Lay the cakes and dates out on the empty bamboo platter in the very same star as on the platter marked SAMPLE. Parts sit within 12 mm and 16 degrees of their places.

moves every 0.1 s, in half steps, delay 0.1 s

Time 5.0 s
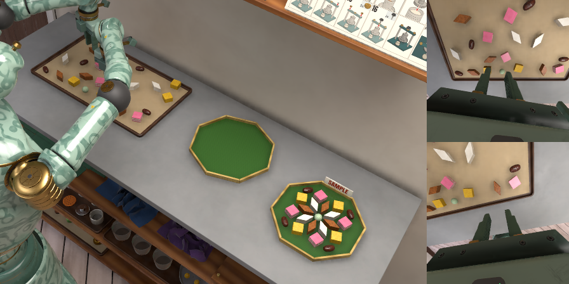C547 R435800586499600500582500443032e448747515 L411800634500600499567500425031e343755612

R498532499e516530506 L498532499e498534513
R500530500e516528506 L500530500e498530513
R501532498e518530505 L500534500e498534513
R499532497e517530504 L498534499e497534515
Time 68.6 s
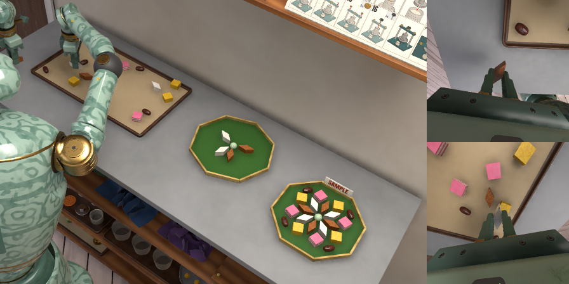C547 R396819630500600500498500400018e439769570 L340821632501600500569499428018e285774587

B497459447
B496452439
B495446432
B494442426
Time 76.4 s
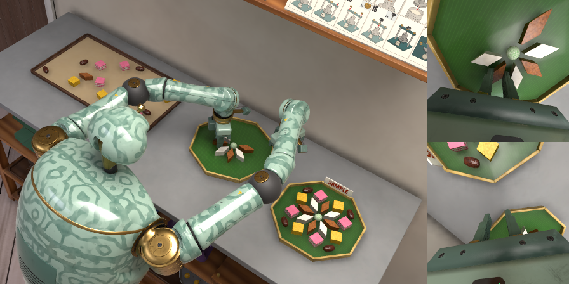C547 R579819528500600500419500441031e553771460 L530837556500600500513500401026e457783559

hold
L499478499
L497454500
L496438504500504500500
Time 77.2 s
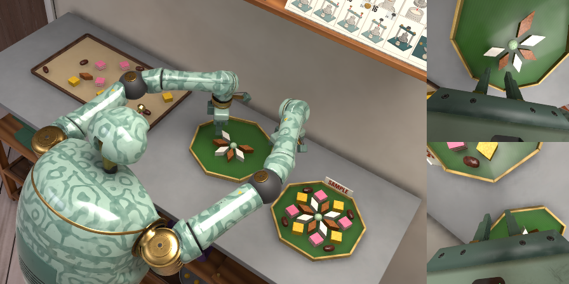C547 R579819528500600500418500442031e553771461 L527822560501600500495500400031e456776559

R496498501 L471496545499546501500
R497498500 L484498524500528500500
hold
hold
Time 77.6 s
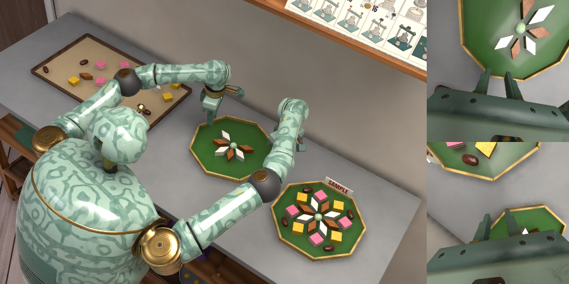C547 R578819529500600500418500442031e553771461 L522820568501600500468500405031e451778564

L500500500
hold
hold
B500506507
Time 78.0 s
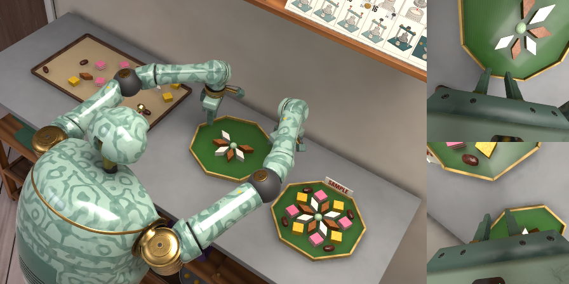C547 R578819529500600500418500442031e553771461 L522821568501600500468500405031e451778564

B501518520
B502531534
B502543547
B501551557
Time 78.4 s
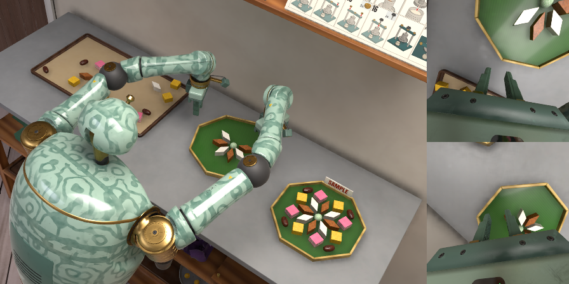C547 R564819548500600500423500436031e546771474 L505821583500600500475500403031e438778571

B501558564
B501562568
L496498500500500500500 B501563569
L498498497 B502560567
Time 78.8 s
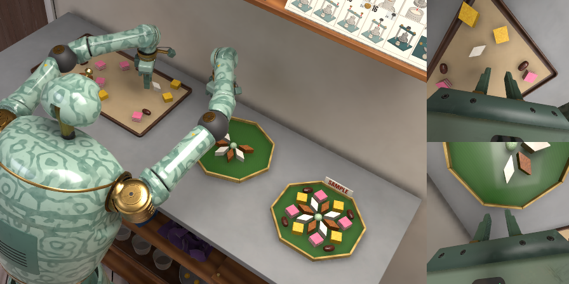C547 R521819591500600499437499422031e519771514 L456821614501600500495500400031e395778589

B502554561
B501547552
B501536539
B501523526
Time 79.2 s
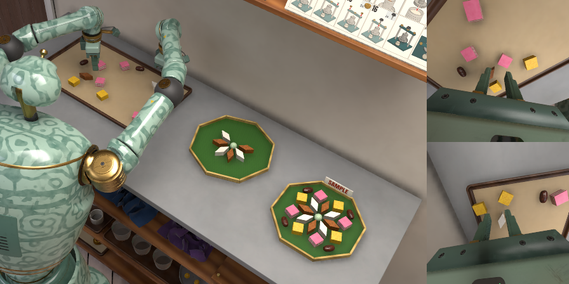C547 R476819622500600499451500413031e485771547 L408821633501600500512500401031e350778598

B501511512
hold
hold
hold
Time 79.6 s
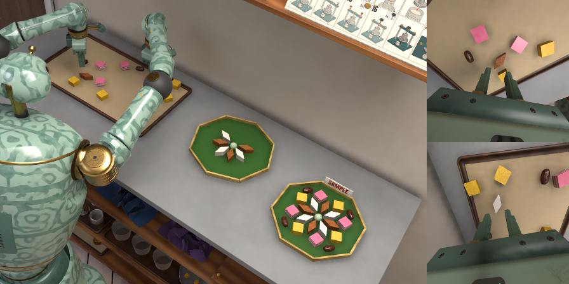C547 R468819626500600500454500411031e476771555 L400821635500600500515500401031e338778599

hold
hold
hold
R503530497 L503530497500502500500
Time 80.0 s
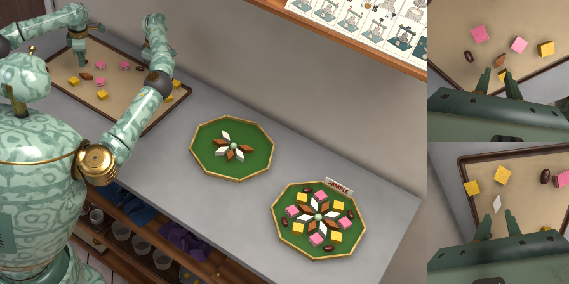C547 R468819626500600500454500411031e476771555 L399821635500600500515500401031e338778599

R507560494 L505560496
R507558496500498500500 L505558496501502502500
R505536496 L503534497
R501514496 L501514496500502500500
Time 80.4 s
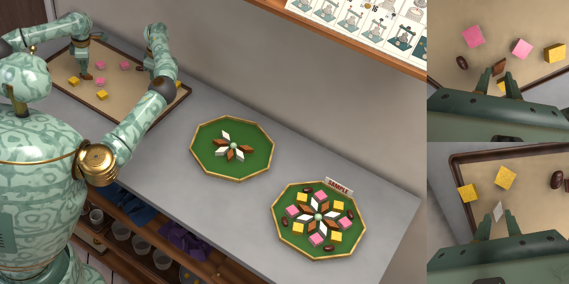C547 R469830626500600500455500411031e480777554 L401832635499600500514500401031e338784600

L499504498
hold
hold
R499498498
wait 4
R498498499 L498498499
R496498499 L496498499
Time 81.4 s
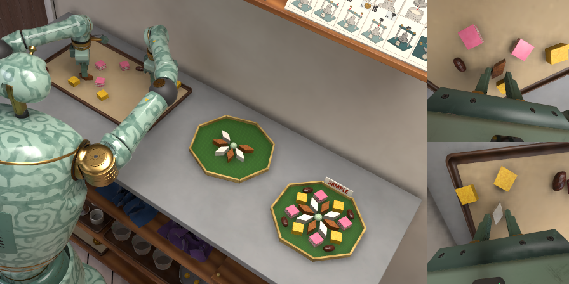C547 R469831625500600500455500411031e480777554 L401832635500600500513500401031e338785600

hold
hold
hold
R502512499 L502512499
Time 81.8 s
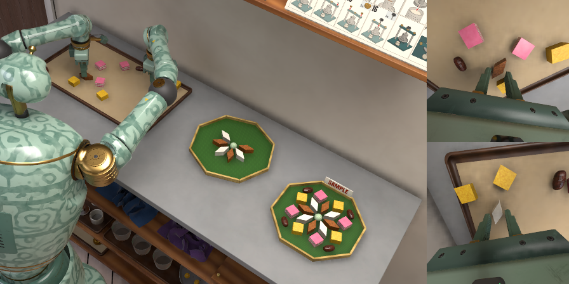C547 R469831626500600500455500411031e480777554 L400832635500600500513500401031e338785600

R502524499 L502524499
R502524499 L501524498
R500514500502500499500 L499514498
R498506499 L499506498
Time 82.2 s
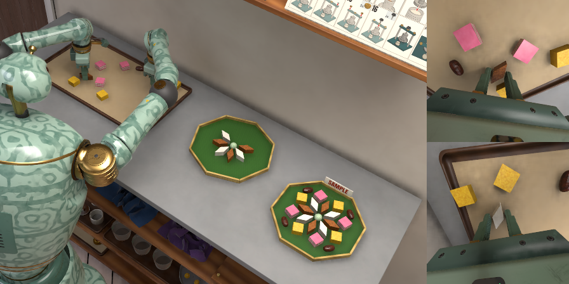C547 R469835626500600500455500411031e480779554 L401837635500600500513500401031e338787600

L499502498
hold
R499498498500500500497 L500498500502500499497
L500498500
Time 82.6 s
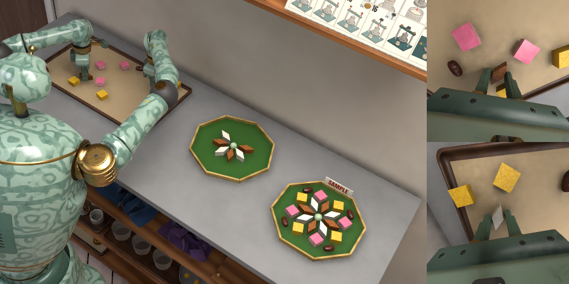C547 R469836626500600500455500411031e481780554 L401838635500600500513500401029e338788600

L499500498499500498497
R502498499500500500497
L499498498500500500497
R499500498500500500497
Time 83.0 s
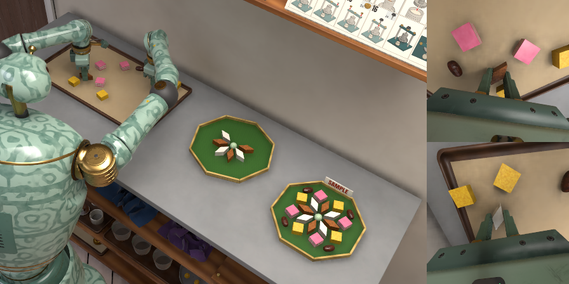C547 R469836626500600500455500411025e481780554 L401838635500600500513500401022e337788600

L499498498500500500497
R498498499500500500497
hold
L500498500
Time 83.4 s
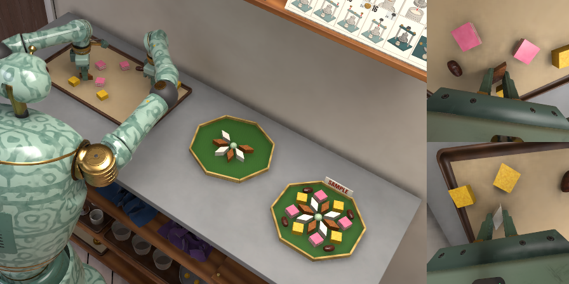C547 R469836626500600500455500411021e481780554 L401838635500600500513500401020e337788600

L500498500500500500497
R499498498500500500497
hold
hold
R500478500 L499476498
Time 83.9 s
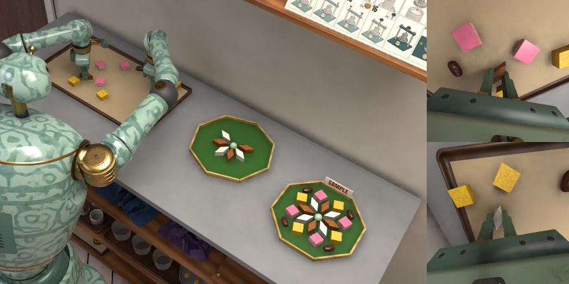C547 R469836626500600500455500411019e481780554 L401838635500600500513500401019e337788600

R502454499 L499454498502500499497
R501436496500496500497 L498438499502502499500
R503434495500490500500 L494434502500506500500
R512446490500472500500 L486442510498514501500
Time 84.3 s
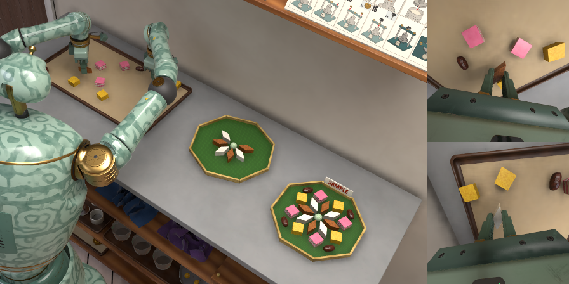C547 R469826625500600500457500410018e480775554 L400828635501600501512501401018e337783600

R520462482500452500500 L478458519500524500500
R525478478500438500500 L472478525500532500500
R526490476500428500500 L467494529501536502500
R528498475500424500500 L465500529501536502500
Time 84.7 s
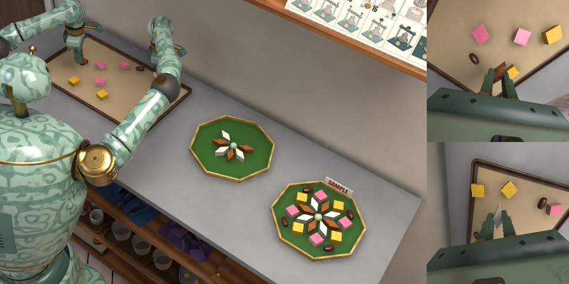C547 R474819622500600500494500400018e482770550 L395820640501600500492500400018e337780600

R529500472500426500500 L467498529500536500500
R529498471500426500500 L467498529500538500500
R527498471500426500500 L467498529500538500500
R528498475498426501500 L465500529500536500500
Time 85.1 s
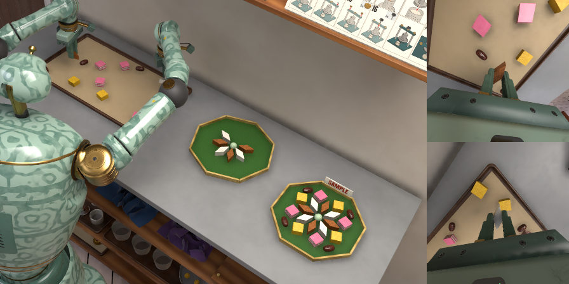C547 R480819616500600501548500413018e488769544 L388821646500600500465500406018e335782600

R529498477498426501500 L467498529500536500500
R525498480500438500500 L473498523500530500500
R518498484500454500500 L482498516501522502500
R508498491500476500500 L488500510502512501500
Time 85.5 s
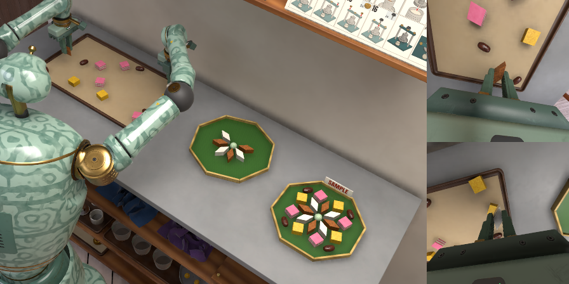C547 R486819612500600500584500446018e493768540 L382821652500600499443500418018e334783601

hold
R499498498
hold
hold
L499498498500500500500 B499494498
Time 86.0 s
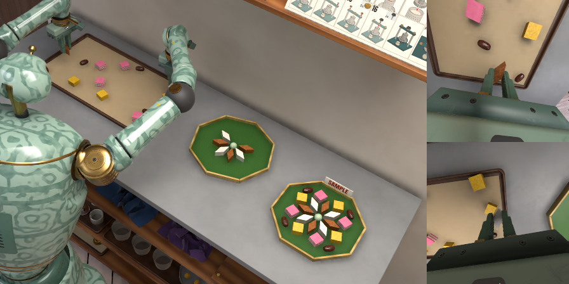C547 R486819611500600500588500452018e494767539 L381821653500600500440500420018e334784601

B496484493
R505500496501500502500 B493473488
B490463484
B488455481
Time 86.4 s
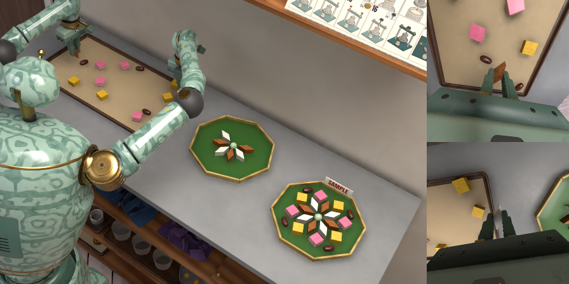C547 R498819604500600500586500450018e501767533 L393821648500600500438500421018e343784598

B487449479
B486446477
B486447477
B487450479
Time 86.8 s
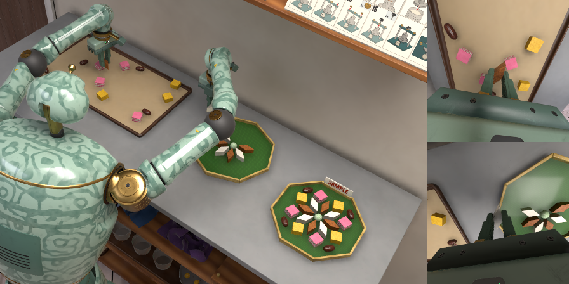C547 R526819583500600500583500444018e523768513 L425821634500600500433500426018e370784588

B488455481
B490462484
B493472488
B496484493
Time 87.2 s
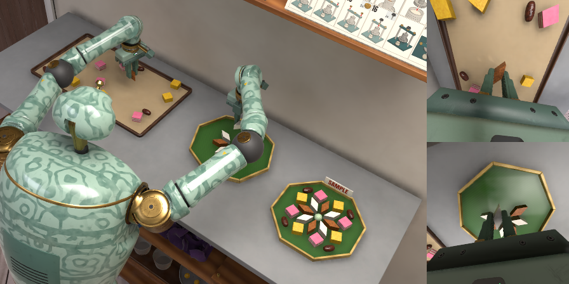C547 R548819564500600501580501440018e543768493 L450820621500600501429500429018e394784577

hold
hold
hold
hold
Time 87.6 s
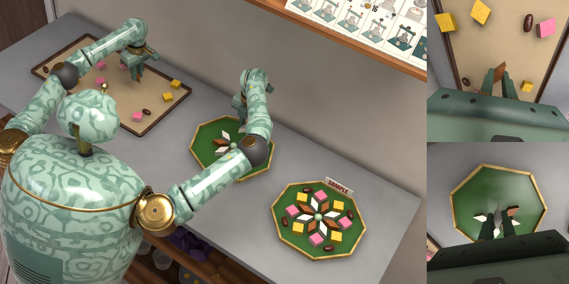C547 R550819562500600500579500439018e547768489 L452821619500600500429500430018e399784574

hold
hold
hold
hold
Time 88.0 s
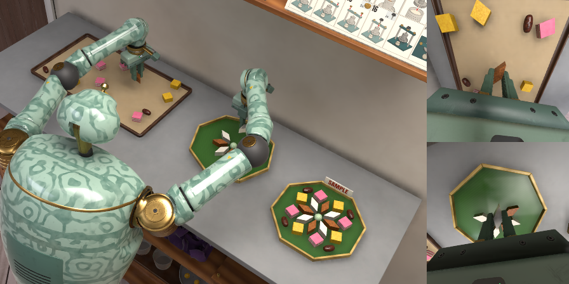C547 R551819561500600500579500439018e547768489 L453821619500600500429500430018e399784574

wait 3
R501498497
hold
R501498497
hold
hold
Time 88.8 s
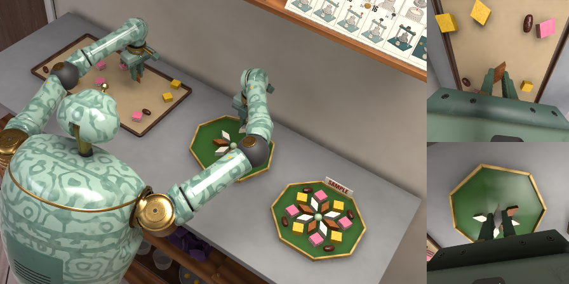C547 R551819561500600500579500439018e547768489 L452821619500600500429500430018e399784574

R499522494
R501546488
R502558490
R500556496
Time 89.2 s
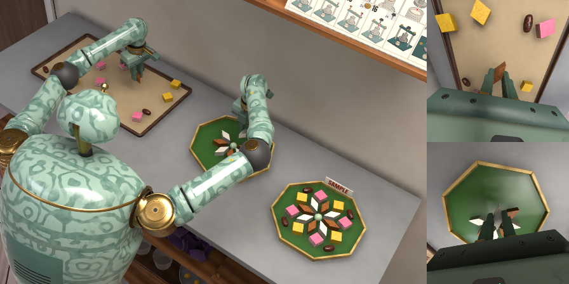C547 R551828560500600500579500439018e549772487 L453821619500600500429500430018e399784574

R497544499
R497530499
R499516498
R499508498500500500507
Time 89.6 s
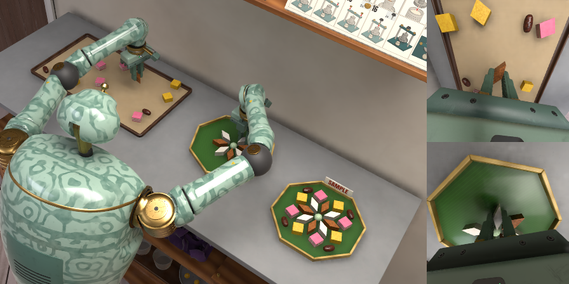C547 R551835560500600500579500439018e550775487 L452821619500600500429500430018e399784574

R499502498
hold
hold
hold
hold
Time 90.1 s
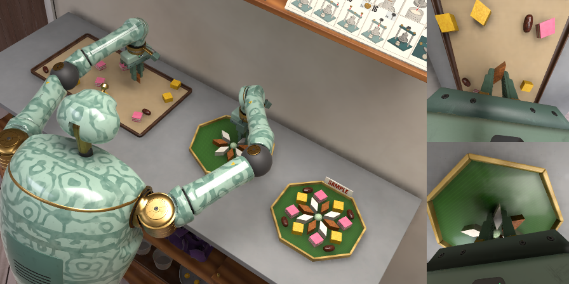C547 R551836560500600500579500439020e550776487 L452821619500600500429500430018e399784574

hold
hold
R500476500
R500454500
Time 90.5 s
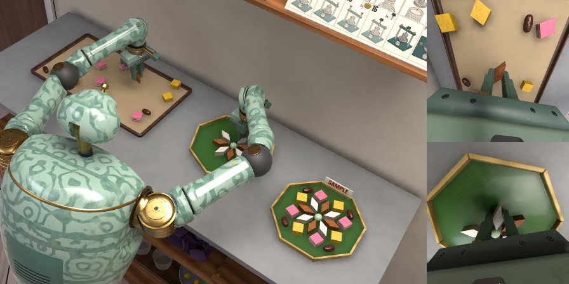C547 R551836560500600500579500439025e550776487 L452821619500600500429500430018e399784574

R493438499500498500500
R482434500500494500515
R453446500500486500500
R420462500500478500500
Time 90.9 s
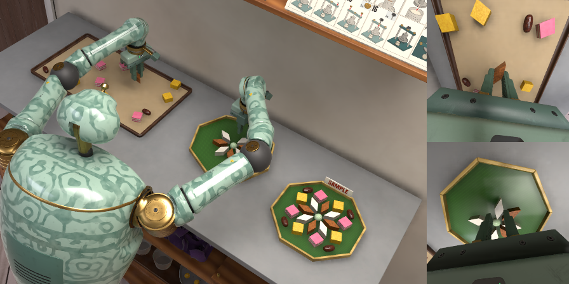C547 R549824560500600500580500441036e548770487 L452821619500600500429500430018e399784574

R396480500500470500500
R383492500500464500500
R378498500498462501500
R380498499498464501500
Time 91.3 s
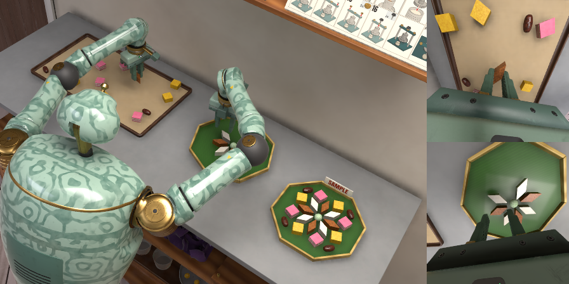C547 R529819560501600500591500459040e545766489 L452821619500600500429500430018e399784574

R380498499501464502500
R383498500501464502500
R401498501501470502500
R425500500501478502500
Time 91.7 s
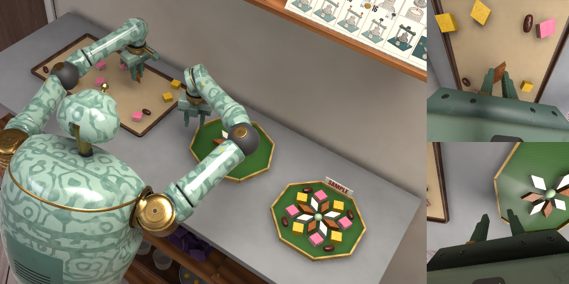C547 R503819560501600500599499486040e539764497 L452821619500600500429500430018e399784574

R460498499
hold
hold
R502500499500498500500
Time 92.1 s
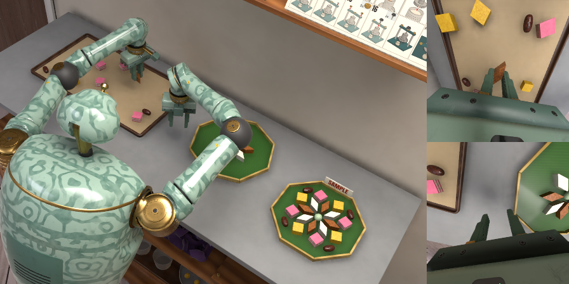C547 R493819560500600500600500496040e535764501 L452821619500600500429500430018e399784574

hold
R499498498500500500500
B500500499
B500500493
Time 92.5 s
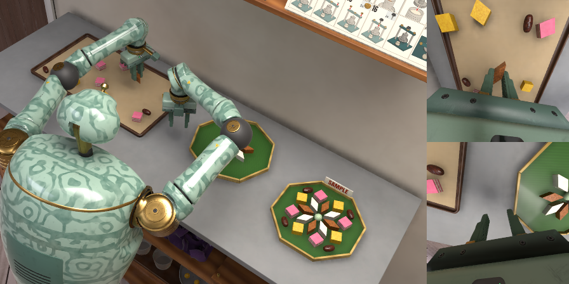C547 R493819560500600500600500496040e535764501 L453821619500600500429500430018e399784574

B500501482
B499503469
B499504457
B500505446
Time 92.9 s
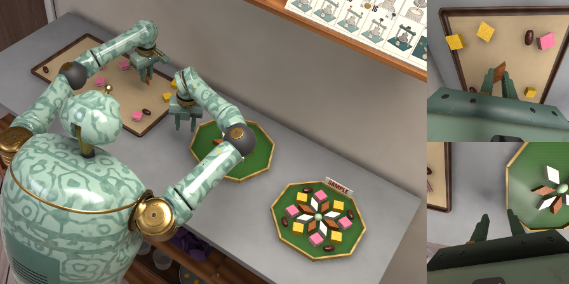C547 R500819554500600500599500489040e537764494 L464821616500600500424500435018e405784575

B500506438
B499506432
R499498498 B499506428
B499507425
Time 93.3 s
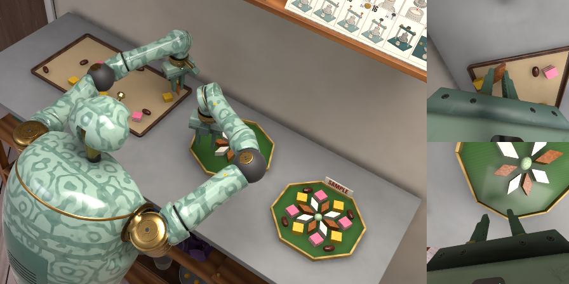C547 R518819537500600500595500470040e543764472 L495821604500600500413500451018e427784575

B499507425
B500506428
B500506434
B499506441
